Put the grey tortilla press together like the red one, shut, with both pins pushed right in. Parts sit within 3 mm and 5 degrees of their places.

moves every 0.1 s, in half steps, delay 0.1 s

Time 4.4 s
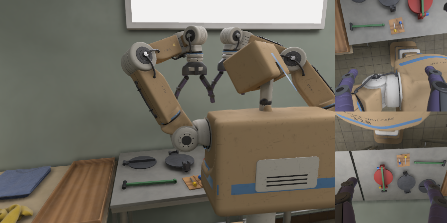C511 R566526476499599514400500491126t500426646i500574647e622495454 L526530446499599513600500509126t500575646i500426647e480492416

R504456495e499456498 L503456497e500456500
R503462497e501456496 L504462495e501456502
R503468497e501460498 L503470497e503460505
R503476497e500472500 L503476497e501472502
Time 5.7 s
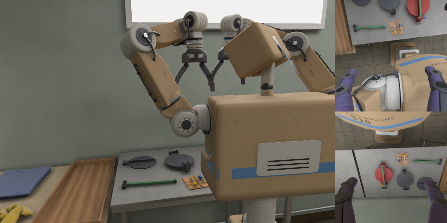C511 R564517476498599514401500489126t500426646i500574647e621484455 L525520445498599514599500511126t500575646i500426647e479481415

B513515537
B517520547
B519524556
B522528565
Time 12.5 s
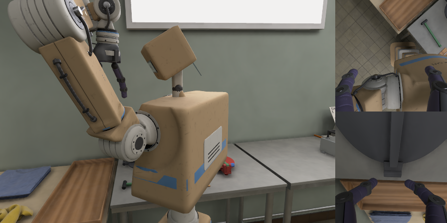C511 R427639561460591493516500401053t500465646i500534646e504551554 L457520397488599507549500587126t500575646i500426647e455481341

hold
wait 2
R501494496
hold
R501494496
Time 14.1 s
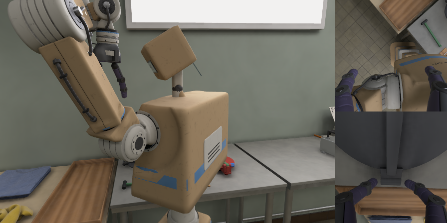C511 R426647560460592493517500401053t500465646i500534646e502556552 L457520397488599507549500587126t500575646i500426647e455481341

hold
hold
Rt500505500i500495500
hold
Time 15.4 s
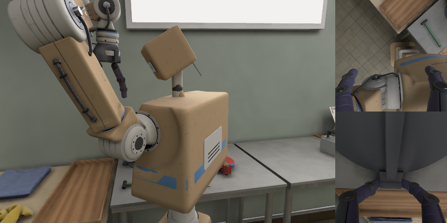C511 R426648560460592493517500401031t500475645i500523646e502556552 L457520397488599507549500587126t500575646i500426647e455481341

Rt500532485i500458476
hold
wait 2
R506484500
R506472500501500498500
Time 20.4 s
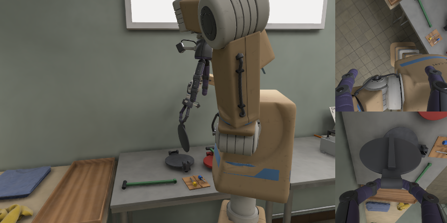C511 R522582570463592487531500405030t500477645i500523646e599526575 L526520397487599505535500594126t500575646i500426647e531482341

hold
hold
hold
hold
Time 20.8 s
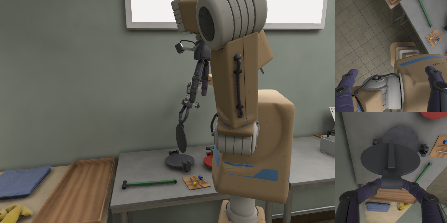C511 R521582570463592487532500405030t500477645i500523646e600526575 L525520397487599505535500594126t500575646i500426647e531481341

hold
hold
R502486494501504504500
R505486491500508508500
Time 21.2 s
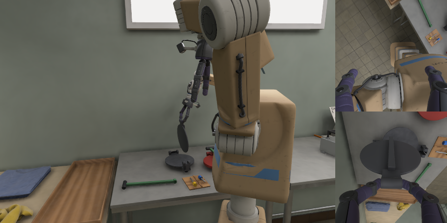C511 R521582570463592487531500405030t500477645i500523646e600527575 L525520397487599505535500594126t500575646i500426647e531481341

R510486488497512512500
R511488484496516515500
R508488477496526522500
R506488471497536524500
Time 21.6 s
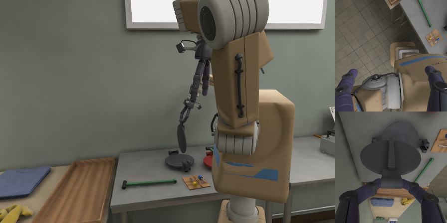C511 R522582568453588490521500402030t500477645i500523646e608533576 L525520397487599505535500594126t500575646i500426647e531481341

R505488460499546518500 L502498494
R503488453499554510500
R502486451497556497500
R499486454495554482500e415398486
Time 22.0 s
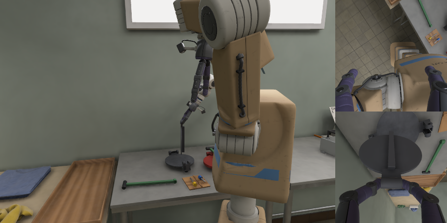C511 R522582561443582507488500401030t500477645i500523646e606532576 L525520397487599505535500594126t500575646i500426647e531481341

R497486458492554471500e397372467
R498486462486552467500e405378448
R500486463484554468500e414402442
R500486463483554472500e422432447
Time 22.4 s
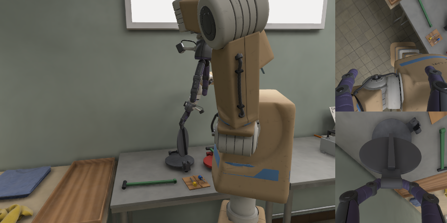C511 R521582554466592519452500412030t500477645i500523646e586508567 L525520397487599505535500594126t500575646i500426647e531481341

R501490461480556476500e433452452
R501492461479556479500e444464457
R500494463478554481500e454480466
R501496467480550484500e462496481
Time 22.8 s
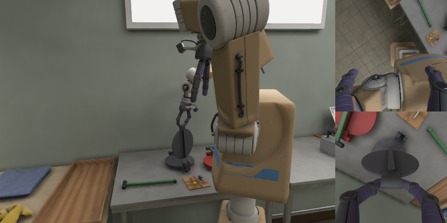C511 R521583546489598514422500438030t500477645i500523646e574501559 L525520397487599505536500593126t500575646i500426647e531481341

R501498473480544488500e473506492
R501498482483536493500e484508499
R501498488487526494500e491508502
R502496492491518495500e493506502
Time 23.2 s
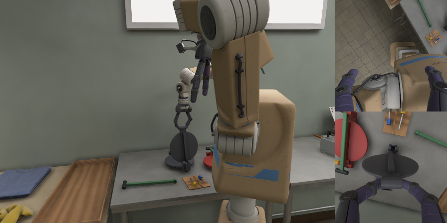C511 R521586542499600503407500464030t500477645i500523646e571503559 L525520397487599505535500594126t500575646i500426647e531481341

R504492495494510498500e496502499
Re499498498
hold
hold
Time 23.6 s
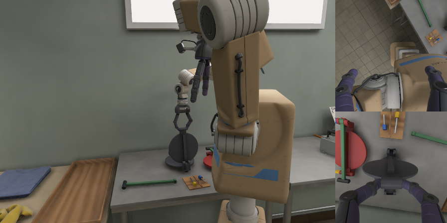C511 R521587541500600500405500470030t500477645i500523646e571504560 L525520397487599505535500594126t500575646i500426647e531481341

R501486496
hold
hold
R503488497
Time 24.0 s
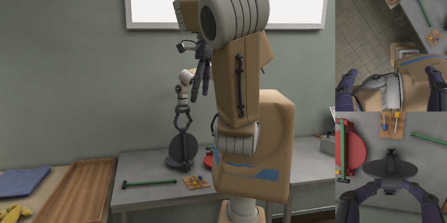C511 R521587541500600500405500470030t500477645i500523646e571504560 L525520397487599505535500594126t500575646i500426647e531481341

hold
R504486495
hold
hold
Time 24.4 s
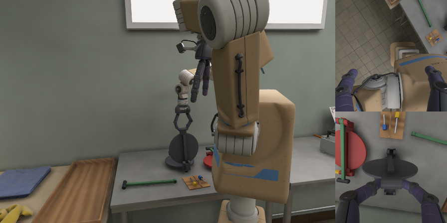C511 R521587541500600500405500469030t500477645i500523646e571504560 L525520397487599505535500594126t500575646i500426647e531481341

R497492495
R493500496
R493504496501496498500
R498502501500494500500
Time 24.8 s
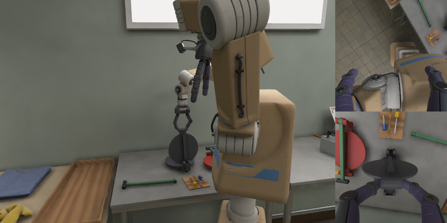C511 R520589541500600500405500469030t500477645i500523646e569505560 L525520397487599505535500594126t500575646i500426647e531481341

R497498512500496500500
R495494526
R489498545502500501500
R485504560506502502500e493508502
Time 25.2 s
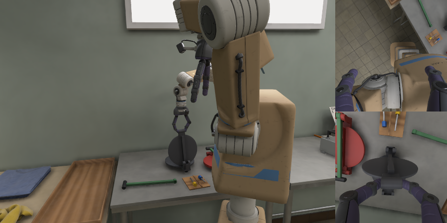C511 R519590545500600500406500467030t500477645i500523646e569507561 L526520396487599505535500594126t500575646i500426647e531481341

R483514574510502503500e491512504
R482528578512504503500e486516504
R484536579513504504500e484520504
R486542573515502504500e481532509
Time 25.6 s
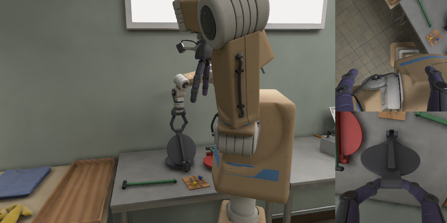C511 R514595560498600505405500469030t500477645i500523646e567510562 L525520397487599505536500593126t500575646i500426647e531481341

R485550568515500504500e478544512
R484556562515500504500e477552514
R487564554514500502500e477560514
R486570548512498501500e474564511
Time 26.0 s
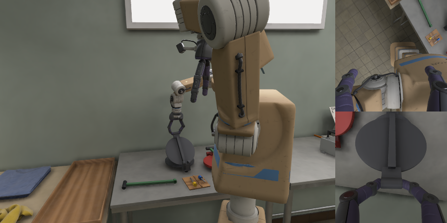C511 R510606576495599515405500470030t500477645i500523646e564520565 L525520397487599505535500594126t500575646i500426647e531481341

R482576534508494502500e474570509
R478578521506490502500
R480572505502488501500
R480562498502488501500e474558495
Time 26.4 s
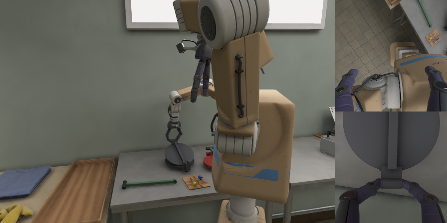C511 R506623583494598518406501466030t500477645i500523646e558533566 L525520397487599505535500594126t500575646i500426647e531481341

R485550496501492502500e479550494
R493534496501496502500e485532494
R497520495e491518495
R500512494e493514496
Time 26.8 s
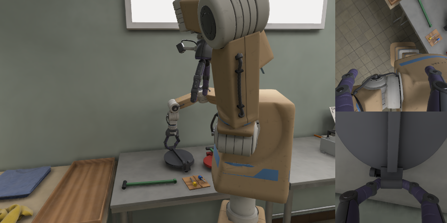C511 R503634584493598518408500461030t500477645i500523646e556540566 L525520397487599505536500593126t500575646i500426647e531481341

Re491508495
R501496496
hold
hold
R501498496t500523490i500466484
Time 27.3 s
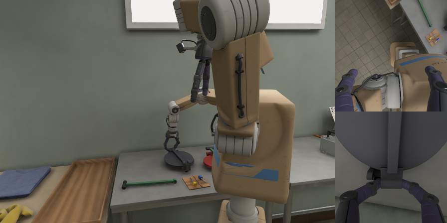C511 R503636584492598518408500461030t500477645i500523646e556542566 L525520397487599505535500594126t500575646i500426647e531481341

Rt500508497i500487496
Rt500499500i500501500
Rt500498500i500503500
Rt500496500i500505500
Rt500494500i500507500
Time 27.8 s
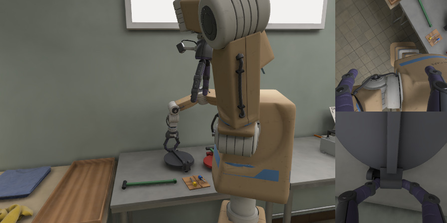C511 R503636584492598518408500461036t500473645i500526646e555542565 L525520397487599505535500594126t500575646i500426647e531481341

Rt500494500
Rt500498500i500503500
R502496499
R503484497t500501501
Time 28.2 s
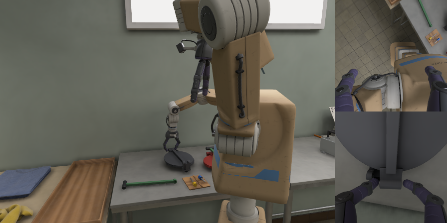C511 R503636584493598518408500461047t500468645i500531646e555542565 L525520396487599505535500594126t500575646i500426647e531481341

R504474493497500497500
R511470474495500495500
R518478457493500494500t500505500i500495500
R520492452491500493500i500490501
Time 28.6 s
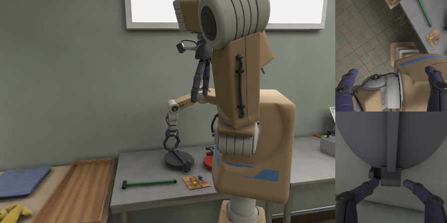C511 R504632580495599516408501461046t500469646i500531646e556539566 L525520397487599505535500594126t500575646i500426647e531481341

R519506455491500493500t500506500e495498496
R513516470t500505500i500495500
R506516487497500497500t500502499i500498499
R503510497t500506498i500491497
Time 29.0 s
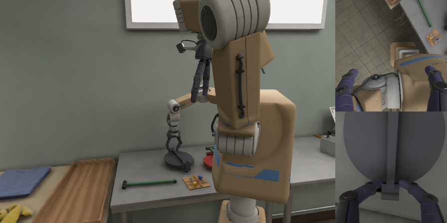C511 R507634573499599511408503461029t500476646i500522647e555540565 L525520396487599505535500594126t500575646i500426647e531481341

Rt500501500i500499500
Rt500505499i500494498
Rt500510497i500487495
Rt500520492i500473487
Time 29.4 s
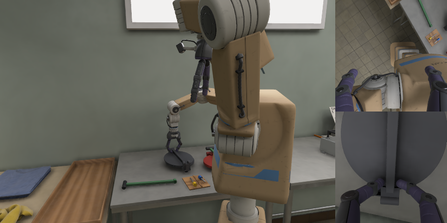C511 R507635573499599511408503461019t500480645i500516645e555540565 L525520396487599505535500594126t500575646i500426647e531481341

Rt500526486i500464478
Rt500526486i500464477
Rt500527486i500464477
hold
Rt500526486
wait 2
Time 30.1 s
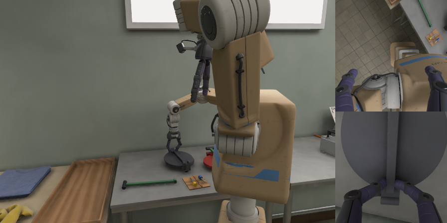C511 R507635573499599511408503461009t500486644i500511643e555540565 L525520396487599505535500594126t500575646i500426647e531481341

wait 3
R501494498
hold
hold
R502486499501502502500
R502476499501506502500
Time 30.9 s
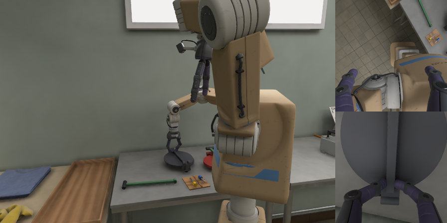C511 R507635573499599511408503461009t500486644i500511644e556540565 L525520397487599505535500594126t500575646i500426647e531481341

R508470500501508504500
R513468499503508505500
R519474499503506503500i500463475
R519486499503508503500
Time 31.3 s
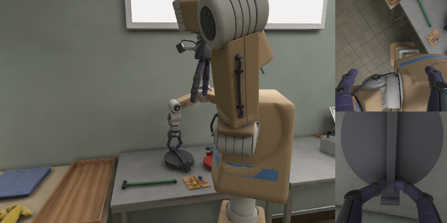C511 R509632574497599512406501466009t500486644i500512644e560538568 L525520397487599505535500594126t500575646i500426647e531481341

R513498499
R507502498501504502500
R504498495
hold
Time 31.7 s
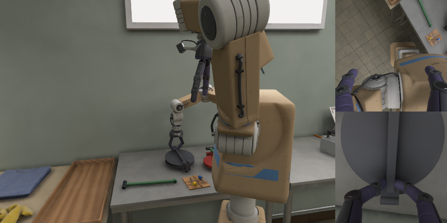C511 R511633574495599514405500470009t500486644i500511644e561539569 L525520397487599505535500594126t500575646i500426647e531481341

R502490494
hold
hold
R501494496497500497500
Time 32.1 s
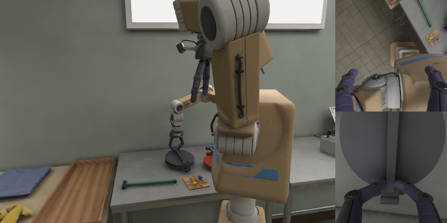C511 R511633574495599514405500470009t500486644i500511644e561539569 L525520397487599505535500594126t500575646i500426647e531481341

R501498496495500496500
R501500496494500498500
R501498498494498498500
R501498498
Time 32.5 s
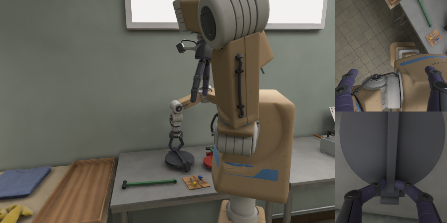C511 R511635574497599510405500469009t500486644i500511644e560540568 L525520397487599505535500594126t500575646i500426647e531481341

R501498498496500499500
hold
R501490498498500499500
R501488496
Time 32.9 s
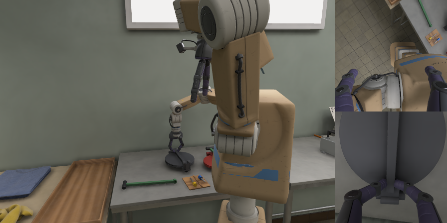C511 R510636574498600507405500469009t500486644i500511644e560541568 L525520397487599505535500594126t500575646i500426647e531481341

hold
R503490497
hold
hold
R503490497
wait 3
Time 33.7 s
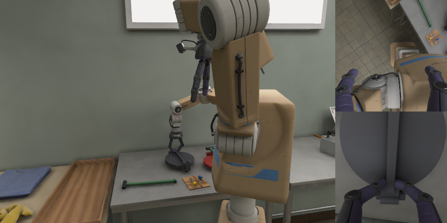C511 R511636574498600507405500469009t500486644i500511644e560541568 L525520397487599505535500594126t500575646i500426647e531481341

R501492496498500499500
R501496498496500499500
R501500498495500496500
R501502498493500496500
R501502498492498498500
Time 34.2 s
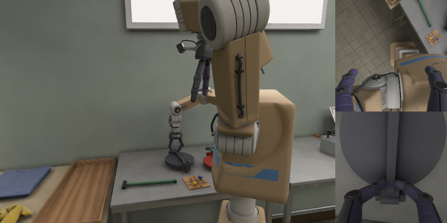C511 R510638575500600504405501469009t500486644i500511644e558542567 L525520397487599505535500594126t500575646i500426647e531481341

R501500498494500498500
hold
hold
R502494499
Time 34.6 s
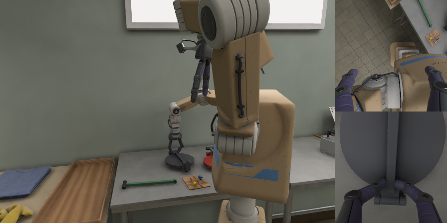C511 R510639575501600500405501469009t500486644i500511644e557543566 L525520397487599505535500594126t500575646i500426647e531481341

Ri500463474
R502500499t500520490i500470482
Rt500507497i500489495
Rt500499500i500501500
Rt500498500i500501500
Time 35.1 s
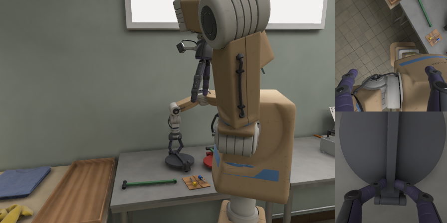C511 R510639575501600500405501469012t500484644i500513644e557544566 L525520396487599505535500594126t500575646i500426647e531481341

R503498497t500499500
R503486497
R504470495
R506452485498500499500t500501500
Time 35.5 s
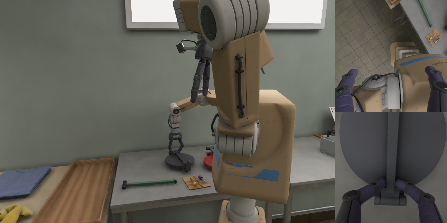C511 R510638575501600500405501469015t500483644i500514645e558542567 L525520397487599505535500594126t500575646i500426647e531481341

R511440470t500499500i500502500
R516438442496502499500t500497501i500506501e513464504
R523448419492502498500t500496501i500507501e515468504
R528464400491502495500t500496501i500506501
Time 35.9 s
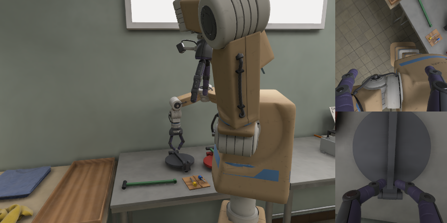C511 R512627566501600498405500470019t500481645i500517645e562535569 L525520397487599505535500593126t500575646i500426647e531481341

R529482392491504495500t500497501i500504501e499490498
R530492388488504497500e493488494
R531496384488504497500i500501501e488492492
R532498386488504497500e484500491
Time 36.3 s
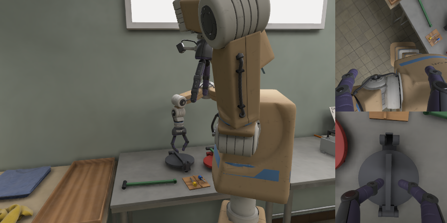C511 R519624542503600492404500472027t500478646i500522646e562533568 L525520396487599505535500594126t500575646i500426647e531481341

R533498385488504497500
R532498386488502497500
R532498386488502497500
R530500386488504497500
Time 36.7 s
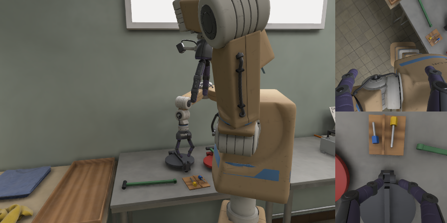C511 R524624521504599486404500474027t500478646i500522647e556534565 L525520396487599505535500594126t500575646i500426647e531481341

R530504388488504497500
R531516392488504497500
R528528400488502497500
R521542425490502497500
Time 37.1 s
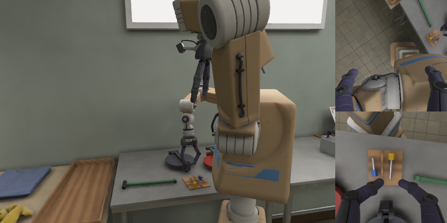C511 R530627497506597478403501476027t500478646i500522647e546540558 L525520396487599505535500594126t500575646i500426647e531481341

R517552449492502500500
R511548474494502500500
R505532491496502501500
R502516499
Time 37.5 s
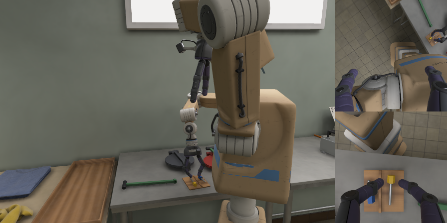C511 R532636489507596474403501478027t500478646i500522647e543549555 L525520396487599505535500594126t500575646i500426647e531481341

R502504501
hold
hold
hold
hold
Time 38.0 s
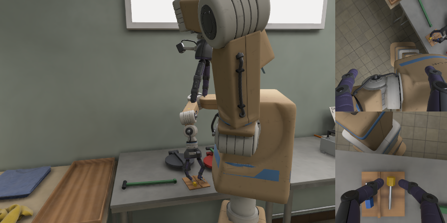C511 R532637489506596474402500478027t500478646i500522647e543550555 L525520396487599505535500594126t500575646i500426647e531481341

R501498502
hold
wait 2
R500508500500504500500
R498520501500506500500
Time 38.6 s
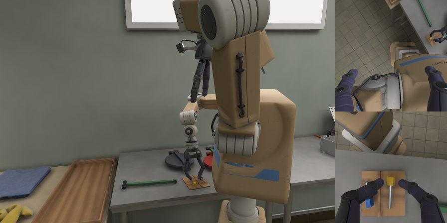C511 R532637490506596474402500478027t500478646i500522647e543550555 L525520396487599505535500594126t500575646i500426647e531481341

R498532501500508500500
R499536502500508500500
R501530502
R502522501499504502500
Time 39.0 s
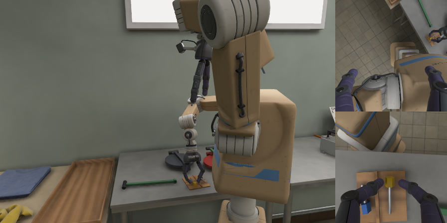C511 R532644490506596473401501483027t500478646i500522647e544555555 L525520396487599505535500594126t500575646i500426647e531481341

hold
R502502499500500500500
hold
Rt500505500i500496500
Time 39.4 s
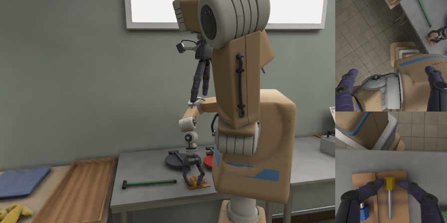C511 R531646490505596473401500484027t500478646i500521646e544557555 L525520396487599505535500594126t500575646i500426647e531481341

hold
Rt500505500i500496500
Rt500505500i500495500
Rt500505500
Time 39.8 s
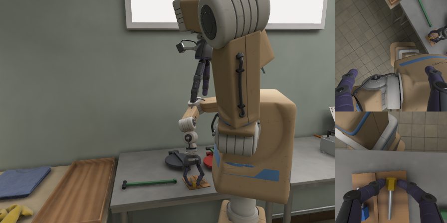C511 R531646490505596473401501484019t500483646i500518647e544557555 L525520396487599505535500594126t500575646i500426647e531481341

R502500501t500501500i500499500
Rt500504498i500493497
Rt500508496i500487495
Rt500511495i500484493
Ri500485494
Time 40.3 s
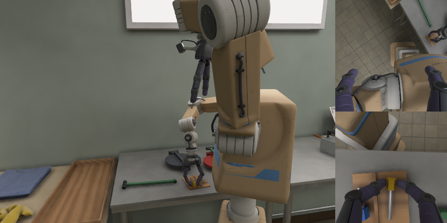C511 R531646490505596473401501484016t500484646i500517646e544557555 L525520396487599505535500594126t500575646i500426647e531481341

hold
hold
R502486501
R501472502
R502450507t500508497i500488496
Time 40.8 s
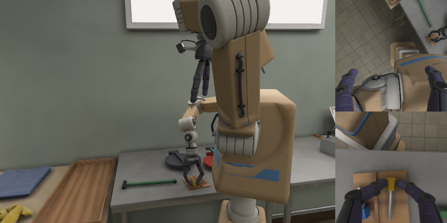C511 R531644490505596473401501484016t500484645i500516646e544555555 L525520396487599505535500594126t500575646i500426647e531481341

R502434515500498500500t500505499i500492498e510448517
R502424538502482501500i500493498e518436524
R503424561502466501500t500506498i500491497e534430528
R503440584502454501500t500507497i500489496
